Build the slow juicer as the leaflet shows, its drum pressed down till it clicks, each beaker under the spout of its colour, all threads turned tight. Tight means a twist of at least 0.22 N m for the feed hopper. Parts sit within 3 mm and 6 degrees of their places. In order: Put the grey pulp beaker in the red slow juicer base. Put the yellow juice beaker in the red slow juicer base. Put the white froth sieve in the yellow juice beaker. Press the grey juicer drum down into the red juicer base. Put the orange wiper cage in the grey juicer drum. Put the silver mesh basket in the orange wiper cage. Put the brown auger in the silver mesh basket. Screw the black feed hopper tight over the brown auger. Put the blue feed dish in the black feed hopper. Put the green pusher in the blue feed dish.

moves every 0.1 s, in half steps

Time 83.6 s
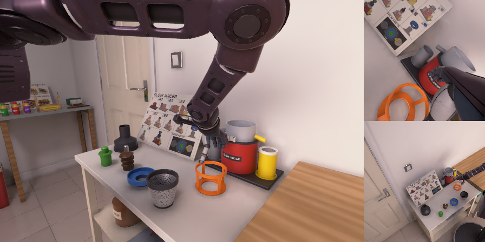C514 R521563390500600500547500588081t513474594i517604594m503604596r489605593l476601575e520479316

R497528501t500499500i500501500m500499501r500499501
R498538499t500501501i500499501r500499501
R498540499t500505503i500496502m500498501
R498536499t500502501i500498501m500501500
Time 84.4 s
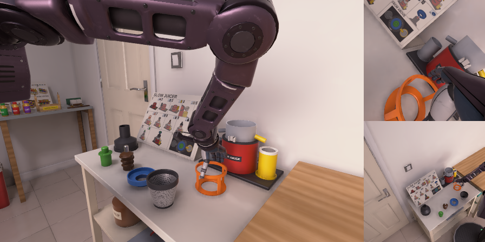C514 R521576390500600500547500588081t513478596i517602597m503603597r489602595l476599577e521483323

Rt500500501i500497502m500497502r500497502l500498502
Rt500507505i500489507m500488507r500487507l500489509
Rt500511506i500488507m500487507
Rt500511505i500489506m500488505r500489505l500490507
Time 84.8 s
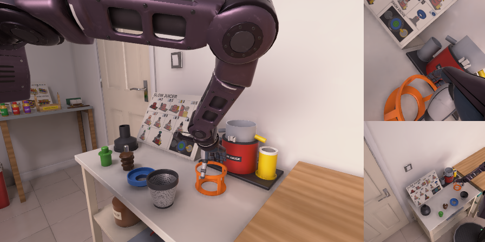C514 R521575390500600500547500588081t513481600i518595602m503594604r489592601l476590585e521483323

Ri500497501m500501499r500496502l500496503
Rt500515505i500496501m500501498r500501500
Rt499520506i500492502m500500499r500498501
Rt499521506i500490503m500497501r500499500
Rm500496501
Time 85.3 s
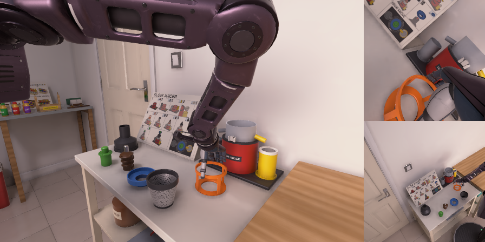C514 R521575390500600501547499588081t512484601i518595601m503595602r489592601l476587586e521483323

R500502500497500501500t500519505i499491503r501498501
Ri499491503r501498500
hold
hold
